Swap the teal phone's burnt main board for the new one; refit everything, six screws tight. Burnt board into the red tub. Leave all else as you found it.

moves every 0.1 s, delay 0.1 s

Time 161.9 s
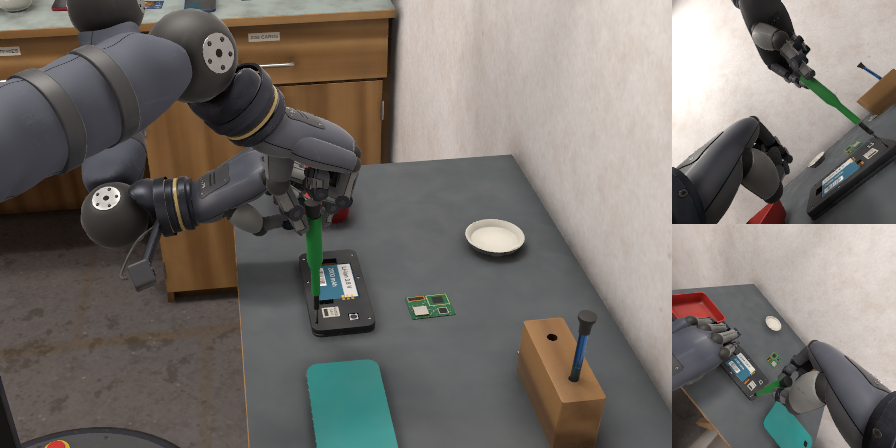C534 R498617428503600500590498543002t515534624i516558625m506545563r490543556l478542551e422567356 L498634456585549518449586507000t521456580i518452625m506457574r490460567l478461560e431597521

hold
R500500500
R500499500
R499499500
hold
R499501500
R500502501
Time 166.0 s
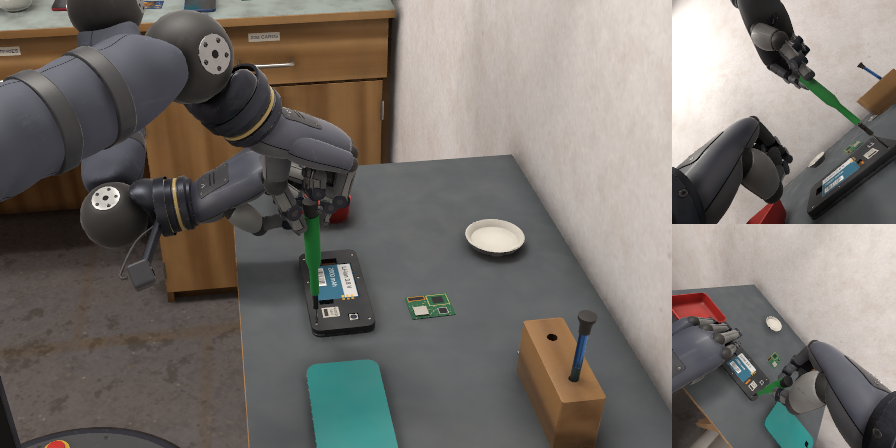C534 R497617428503600500590497543002t515534624i516558625m506545563r490543556l478542551e422567356 L498634456585549518449586507000t521456580i518452625m506457574r490460567l478461560e431597521

R499505498500492501500
R500505498500489500500
R500505498500487500500
R500505498500486501500
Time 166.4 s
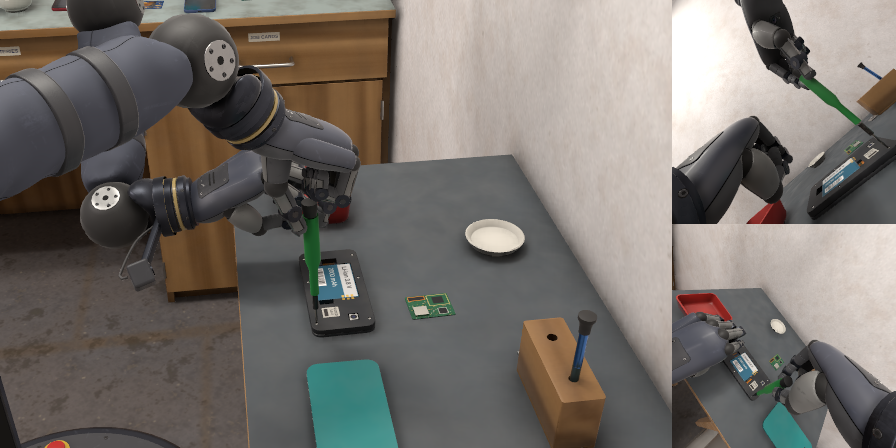C534 R497617428503600501584497554002t516534624i516558625m506545563r490543556l478542551e423564353 L497634456585549518449586507000t521456580i518452625m506457574r490460567l478461560e431597521

R500505498500488501500
R500505499500493501500
hold
hold
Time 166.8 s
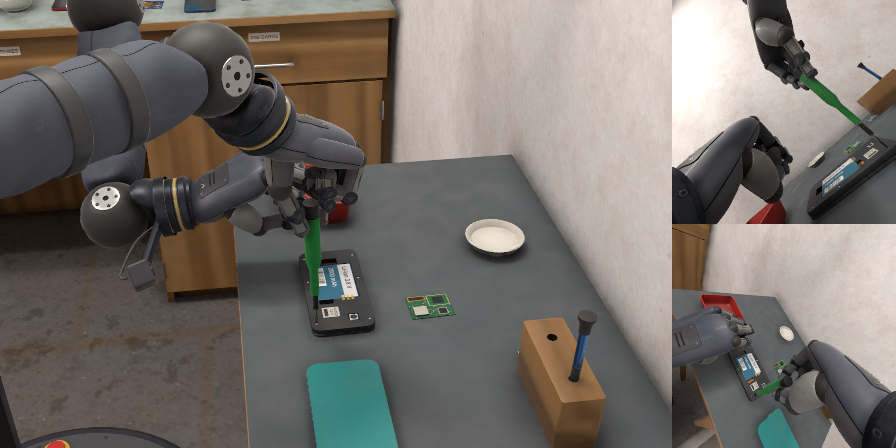C534 R497617428503600502576497565002t516534624i516558625m506545563r490543556l478542551e424561352 L498634456585549518449586507000t521456580i518452625m506457574r490460567l478461560e431597521

R499505499499496500500
R499505499499491500500
R500505499500488501500
R500505499500487501500
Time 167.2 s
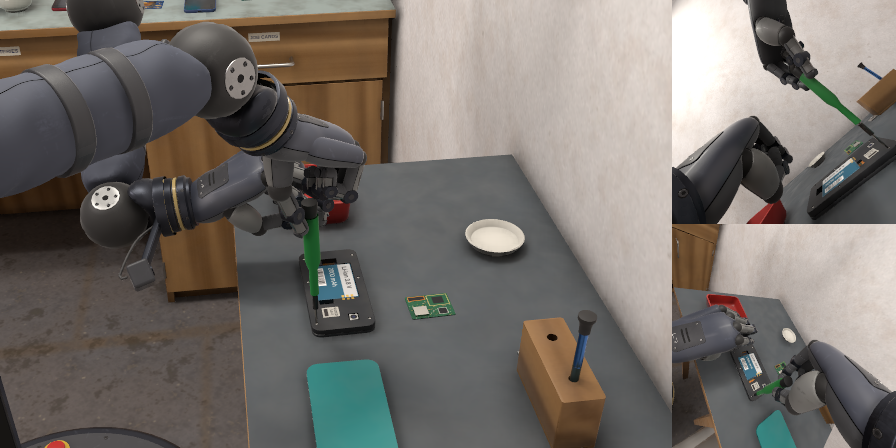C534 R497617428503600501572497569002t516534624i516558625m506545563r490543556l478542551e425560352 L497634456585549518449586507000t521456580i518452625m506457574r490460567l478461560e431597521

R500505498500487501500
R500505499500488501500
R500505499500493500500
R499505499500497500500
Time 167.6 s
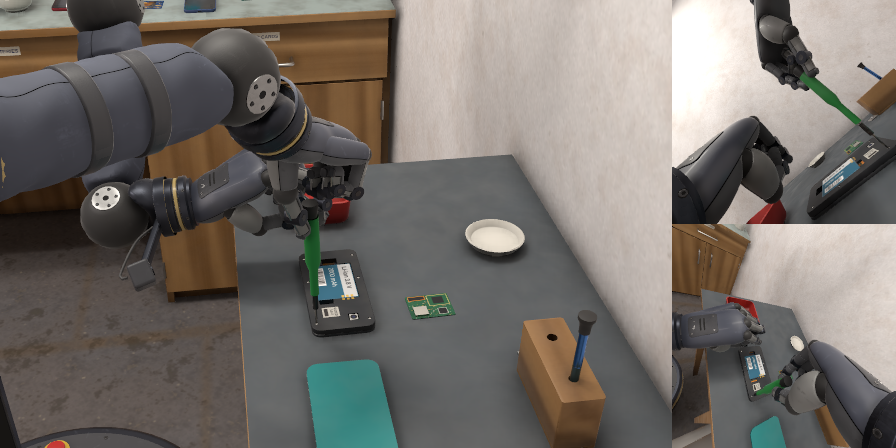C534 R497617428502600502558497582002t517534624i516558625m506545563r490543556l478542551e428557351 L498634456585549518449586507000t521456580i518452625m506457574r490460567l478461560e431597521

R499505499
hold
Rt501528488i506472486
R499505499499496501500
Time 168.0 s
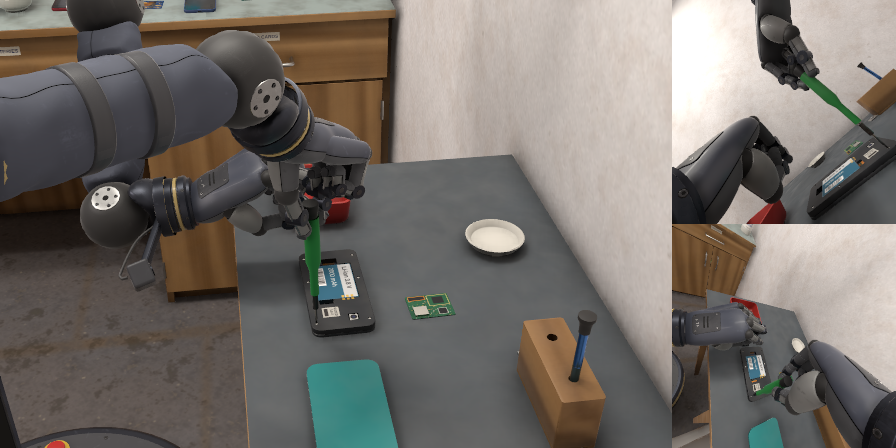C534 R497617428503600502557497582002t516534624i516558625m506545563r490543556l478542551e428557351 L498634456585549518449586507000t521456580i518452625m506457574r490460567l478461560e431597521

R499505499499492501500e506496500
R500505499500489501500
R501505499500487500500
R500505499500486500500
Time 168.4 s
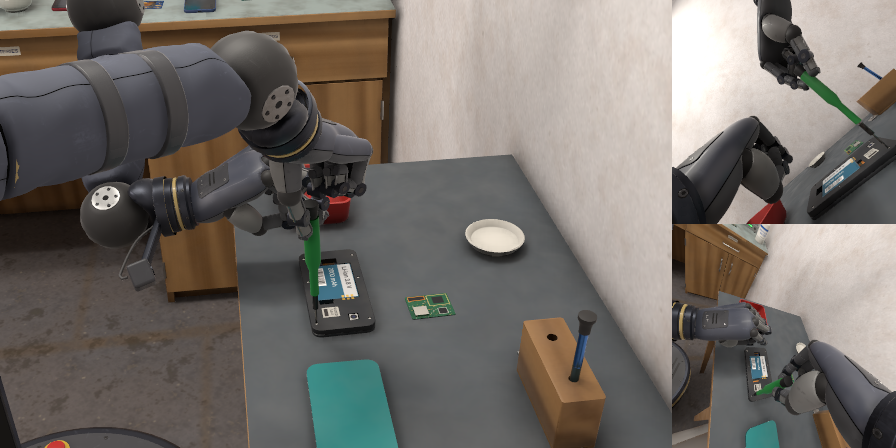C534 R497617428502600502544497590002t516534624i516558625m506545563r490543556l478542551e431555351 L498634456585549518449586507000t521456580i518452625m506457574r490460567l478461560e431597521

R500505499500488501500
R500505499500493501500
hold
hold
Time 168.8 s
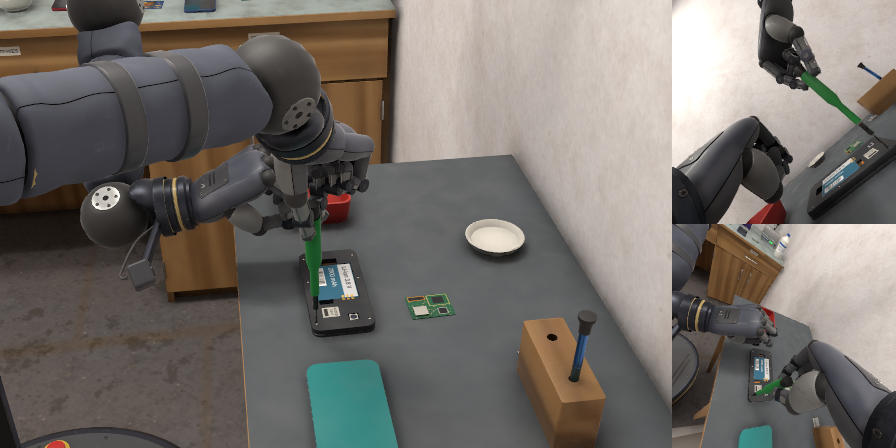C534 R497617428502600503534497594002t516534624i516558625m506545563r490543556l478542551e432555351 L498634456585549518449586507000t521456580i518452625m506457574r490460567l478461560e431597521

R499505499499495501500
R499505499499491500500
R500505499500489500500
R500505499500487501500
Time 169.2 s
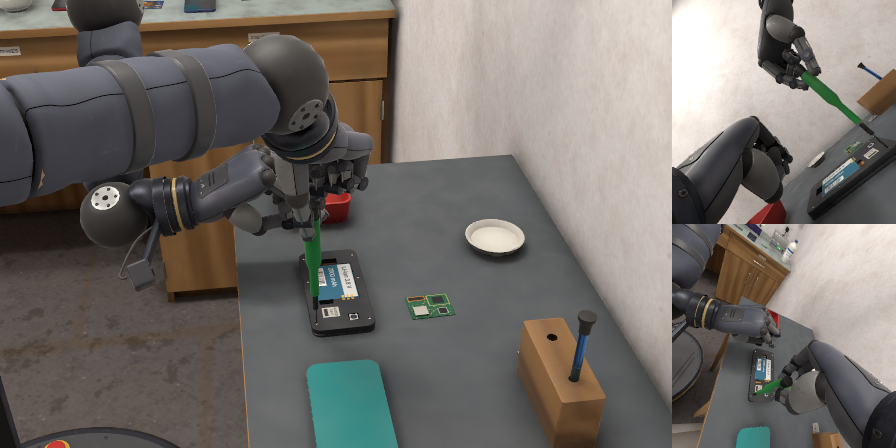C534 R497617427502600502526497596002t516534624i516558625m506545563r490543556l478542551e433555352 L497634456585549518449586507000t521456580i518452625m506457574r490460567l478461560e431597521

R501505499500486501500
R500505500500488500500
R500505499500493500500
hold
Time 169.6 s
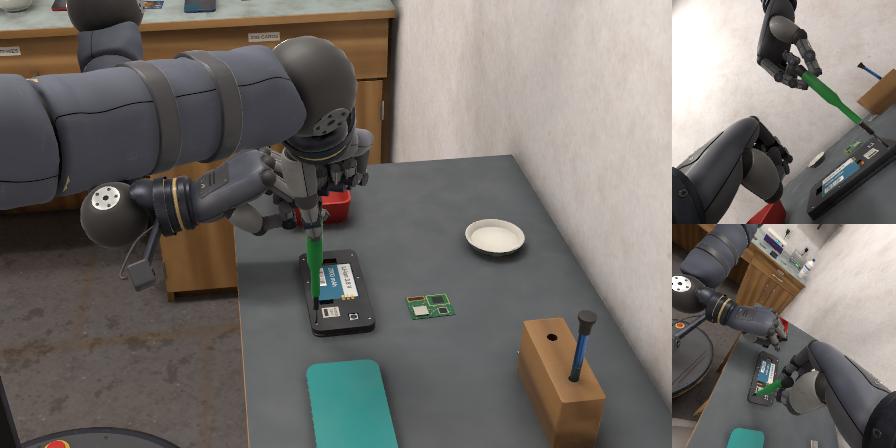C534 R497617427502600503509497600002t512534624i516558625m506545563r490543556l478542551e436556354 L498634456585549518449586507000t521456580i518452625m506457574r490460567l478461560e431597521

hold
hold
R500505500499496501500
R500505500499491501500
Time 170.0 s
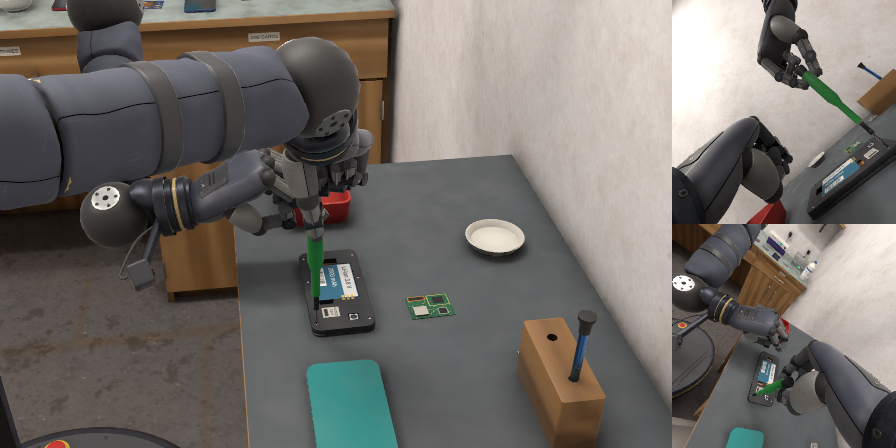C534 R497617427501600503506497600002t511534624i516558625m506545563r490543556l478542551e437556354 L497634456585549518449586507000t521456580i518452625m506457574r490460567l478461560e431597521

R500505500500488500500t508528488
R500505499500487500500
R500505499500487501500
R500505499499488501500
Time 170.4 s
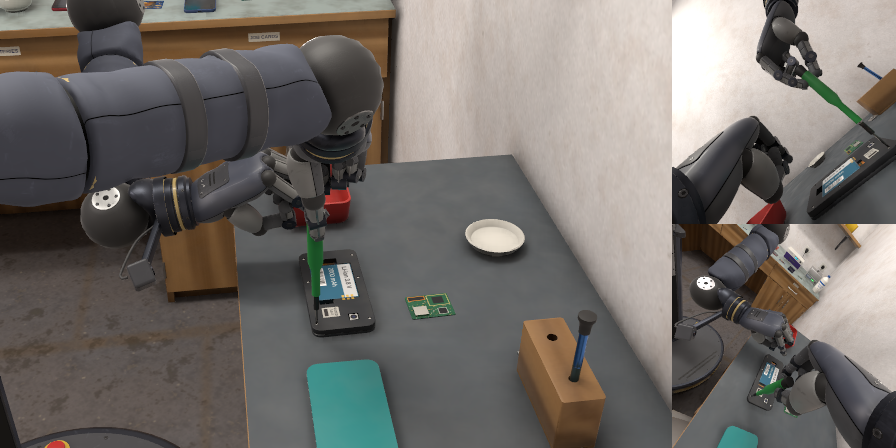C534 R497617427501600503490497599002t512534624i516558625m506545563r490543556l478542551e440557356 L498634456585549518449586507000t521456580i518452625m506457574r490460567l478461560e431597521

R500505499499493500500
hold
hold
R500505499500496500500
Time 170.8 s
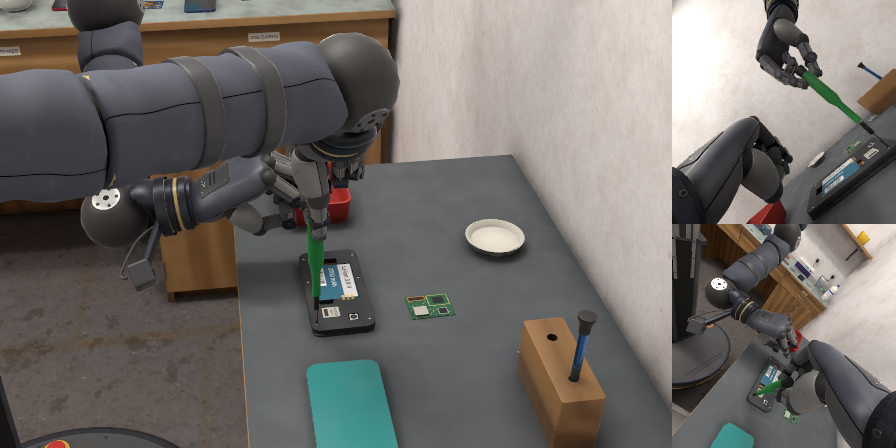C534 R497617427501600503482497598002t513534624i516558625m506545563r490543556l478542551e442557358 L498634456585549518449586507000t521456580i518452625m506457574r490460567l478461560e431597521

R500505499500491500500
R500505499500488501500
R501505499499487501500
R501505500499487500500
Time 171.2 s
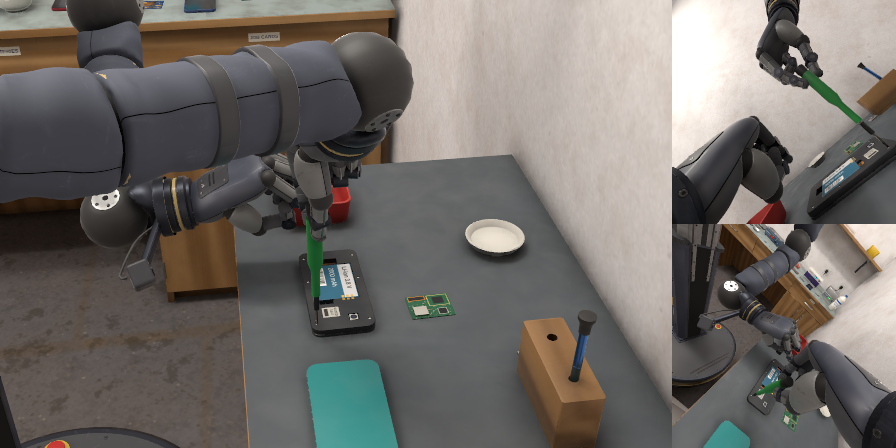C534 R497617427500600503470497595002t514534624i516558625m506545563r490543556l478542551e444558359 L498634456585549518449586507000t521456580i518452625m506457574r490460567l478461560e431597521

R500505500500488500500
R500505499500492500500
R500505499
hold
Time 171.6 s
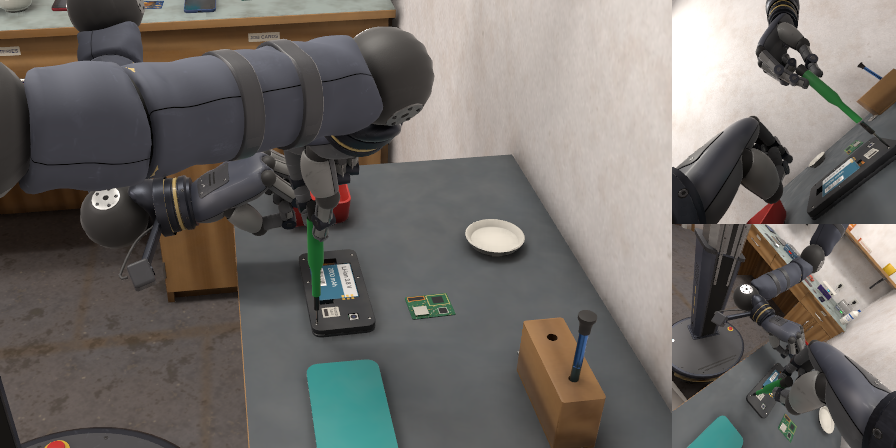C534 R498617427500600503457497590002t516534624i516558625m506545563r490543556l478542551e448558362 L498634456585549518449586507000t521456580i518452625m506457574r490460567l478461560e431597521

hold
R499503500
R499502501
R499501501
R499500501
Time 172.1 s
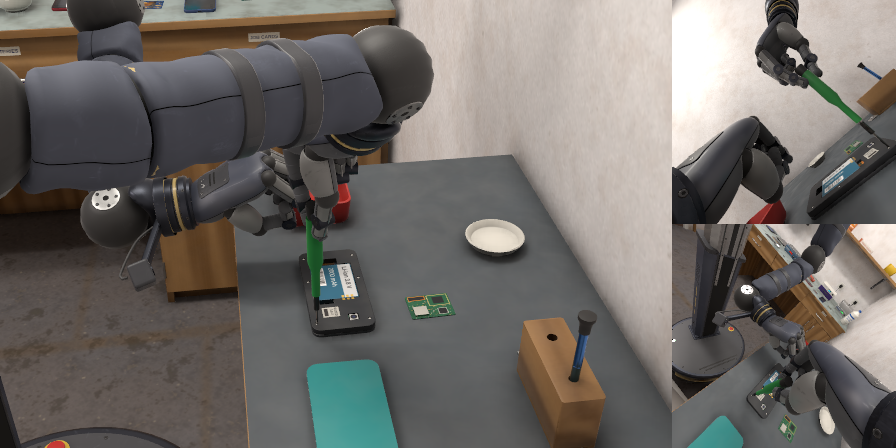C534 R497617427500600503457497590002t516534624i516558625m506545563r490543556l478542551e448558362 L498634456585549518449586507000t521456580i518452625m506457574r490460567l478461560e431597521

R500498501
R500497501
R500497501
R500498500
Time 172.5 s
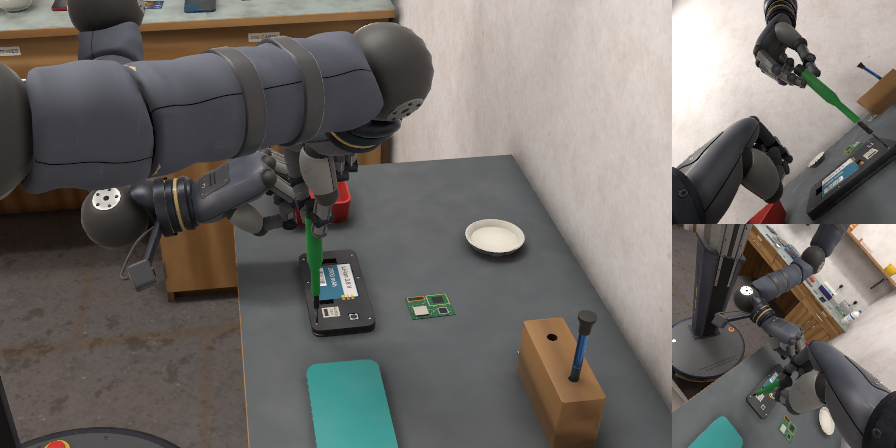C534 R497616428500600503457497590002t516534624i516558625m506545563r490543556l478542551e448558362 L498634456585549518449586507000t521456580i518452625m506457574r490460567l478461560e431597521

Re502496499
hold
hold
hold
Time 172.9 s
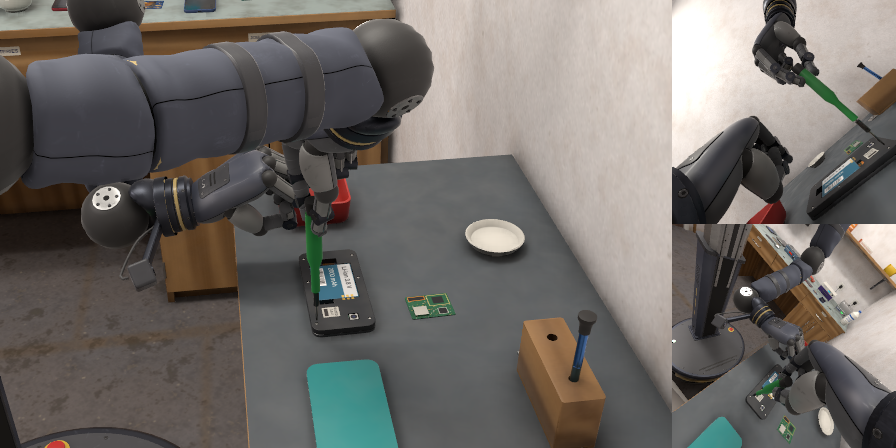C534 R497616428500600503457497590002t516534624i516558625m506545563r490543556l478542551e448557361 L498634456585549518449586507000t521456580i518452625m506457574r490460567l478461560e431597521

R500502500
R500503500
R500503500
R500502500
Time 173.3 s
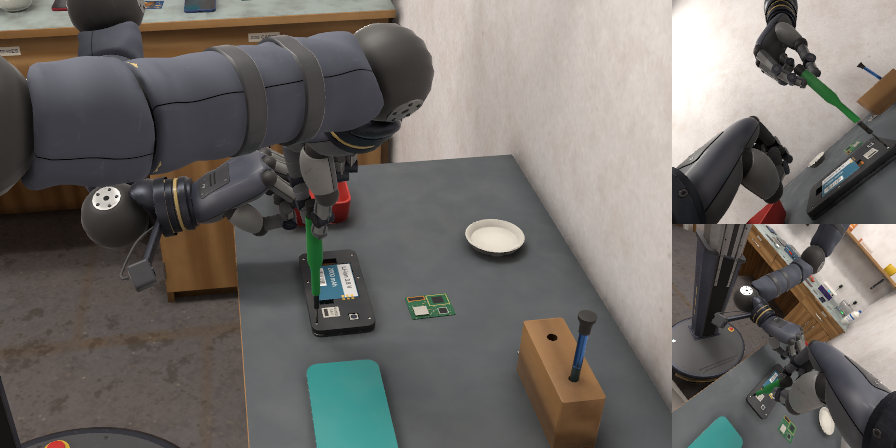C534 R497617427500600503457497590002t516534624i516558625m506545563r490543556l478542551e448557362 L498634456585549518449586507000t521456580i518452625m506457574r490460567l478461560e431597521

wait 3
R500500500
R500499500
hold
hold
R499501500
hold
R500501500
